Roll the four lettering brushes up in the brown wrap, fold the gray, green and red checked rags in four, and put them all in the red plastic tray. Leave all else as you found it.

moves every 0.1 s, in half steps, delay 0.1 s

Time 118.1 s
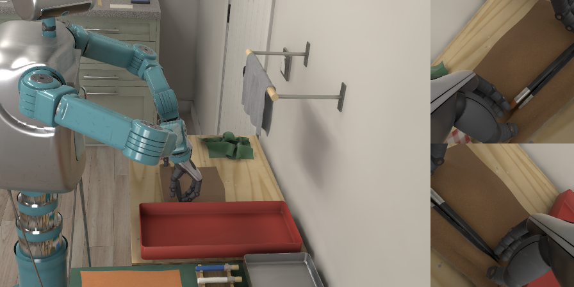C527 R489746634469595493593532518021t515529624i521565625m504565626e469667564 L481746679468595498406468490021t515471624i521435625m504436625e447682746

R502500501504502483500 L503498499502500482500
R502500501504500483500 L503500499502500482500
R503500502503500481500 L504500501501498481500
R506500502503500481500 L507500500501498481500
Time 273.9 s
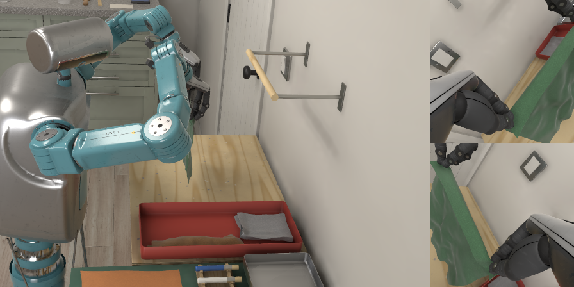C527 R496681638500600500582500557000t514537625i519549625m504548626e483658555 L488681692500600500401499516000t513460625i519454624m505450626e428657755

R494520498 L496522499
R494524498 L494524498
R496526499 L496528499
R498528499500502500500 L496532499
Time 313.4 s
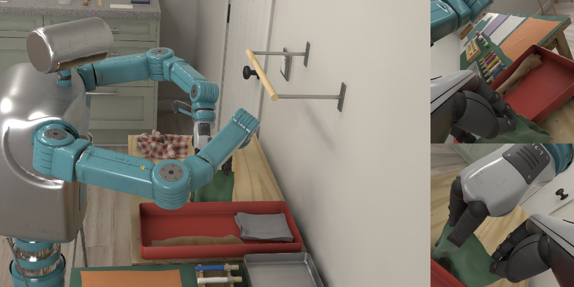C527 R523719627500600500486500599000t514537625i520552625m504550625e485688550 L503719625500600500487500599000t514464625i524453625m504449626e468672710

R507520457 L506520456
R508522460 L505524457
R507526461 L506526458
R507528461 L505528460
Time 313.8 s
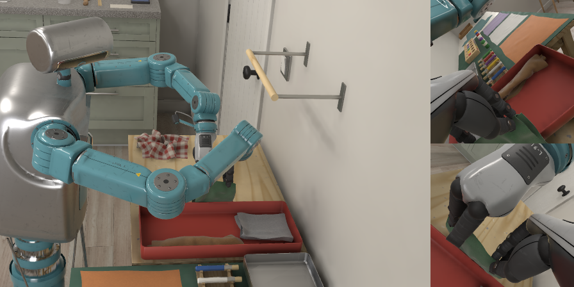C527 R524724618500600500486500599000t514537625i520552626m504550625e482691544 L504724615500600500487500599000t514464625i524453625m504449626e470675701

R507528461 L504530462
R506530463e488508475 L506532463
R507532464e488506478 L506534463
R508532467 L505534465e501532462
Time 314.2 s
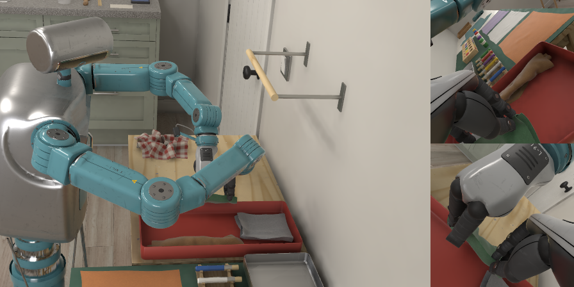C527 R525730610500600500486500599000t514537625i520552625m504550625e480693539 L506730607500600500487500599000t514464625i524453625m504449626e471679693

R506532470 L502532468e500532468
R505532472 L503532471
R506528473 L503530473
R504526476 L502528475
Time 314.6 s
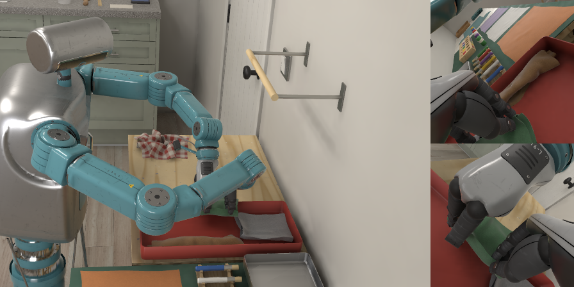C527 R527737603500600500486500599000t514537625i520552625m504550625e478696536 L507737600500600500487500599000t514464625i524453625m504449626e470685686

R505524479 L503526478
R503522481 L503524481
R504518483 L502522482
R503516485 L500520486
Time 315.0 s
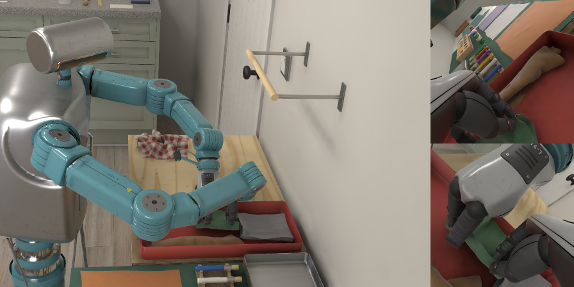C527 R527742598500600500486500599000t514537625i520552625m504550625e476698535 L507742596500600500487500599000t514464625i524453625m504449626e470688680

R502516487 L499516487
R503514488 L501514488
R504510491 L502512489
R502506494 L500510493
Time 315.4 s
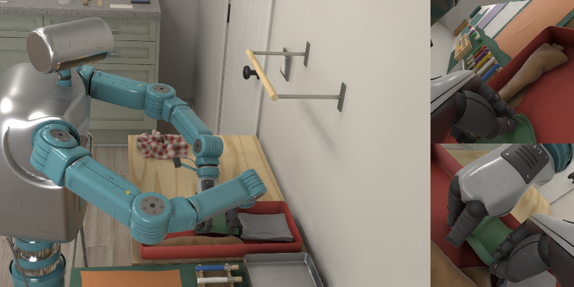C527 R528745596500600500486500599000t514537625i520552625m504550625e476699534 L508745593500600500487500599000t514464625i524453625m504449626e469690677

R502502497 L498506496
hold
R502500501
hold
hold
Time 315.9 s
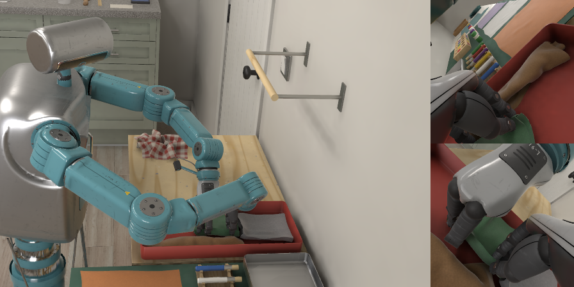C527 R528746595500600500486500599000t514537625i520552626m504550625e475700534 L508746592500600500487500599000t514464625i524453625m504449626e469691676

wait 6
Rt502519493i500489495m500495497 L500500500t503479493i496509496m501506497
R501500498t502508497i501498498m500503499 Lt502490496i497499499m501498498
Rt501497500i501507500m500510500 L498502499t501501499i498490501m500490500
Rt501494500i501510500m501511500 Lt502505500i499485501m500489500
Rt500492500i500510500m501511500 Lt502506500i499487499m500490500
Ri500506500m500505500 Li499489499m500495500
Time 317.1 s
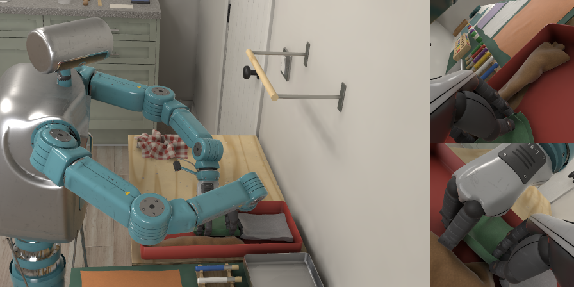C527 R528746595500600500486500599011t515534624i521560625m504560625e475700534 L507746592500600500487500599010t515466624i522443626m504440625e469691676

Rt500498500i500502500 Lt500502500i500496500
hold
Rm500499500 L503500499m500501500
R498500499 Li500501500
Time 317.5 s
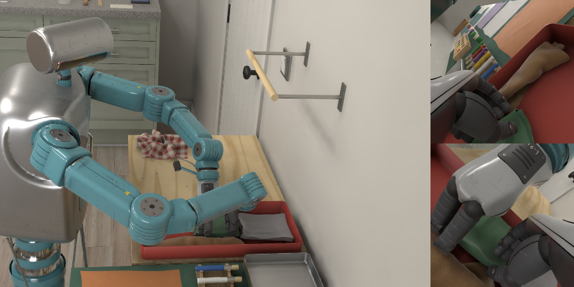C527 R528746595500600500486500599018t515531624i521563625m504563625e475700534 L508746592500600500487500599018t515470624i521436625m504437625e469691676

R499502497 L501502496
R499502497
R499502497
R499500497 L501500498
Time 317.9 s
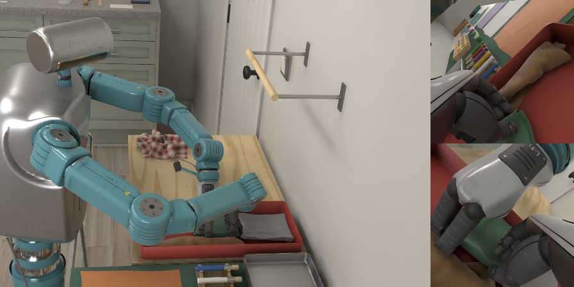C527 R528746594500600500486500599017t515531624i521563625m504563625e475700533 L508747591500600500487500599017t515470624i521437625m504437625e468691675

R499500497
hold
hold
hold
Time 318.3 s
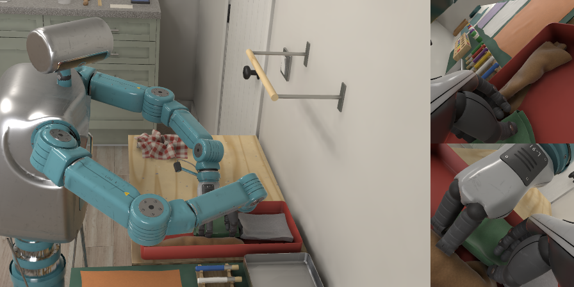C527 R528746594500600500486500599017t515531624i521563625m504563625e475700533 L508747591500600500487500599017t515470624i521437625m504438625e468691675

R499496497 L501496498
R499488494 L503490495
R502480494 L502480494
R501476496 L499474494
R501472498 L499472497
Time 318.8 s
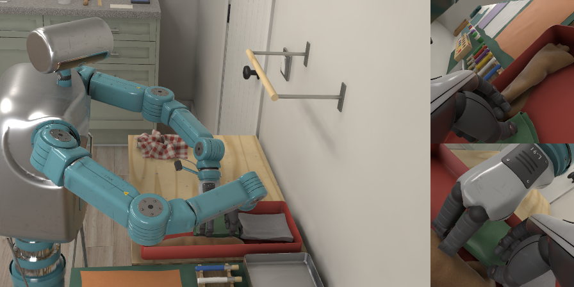C527 R528744593500600500486500599017t515531624i521563625m504563625e475698532 L508744590500600500486500599017t515470624i521437625m504438625e468689674

R503472499 L498472499
R502476501 L500476500
R500482500 L500484500
L500492500
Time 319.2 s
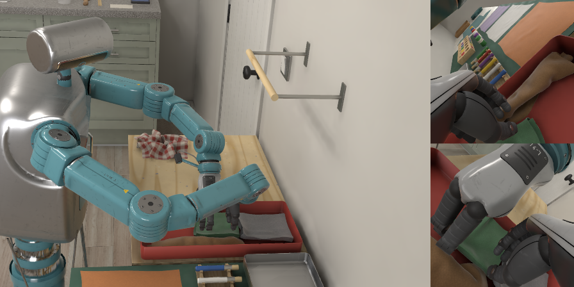C527 R528738593500600500486500599017t515531624i521563625m504563625e475696532 L508738590500600500487500599017t515470624i521437625m504438625e469687674

R500498500
hold
hold
hold
R501494503t500497500i500503500m500504500 L499494504500498500500t500503500i500497500m500497500
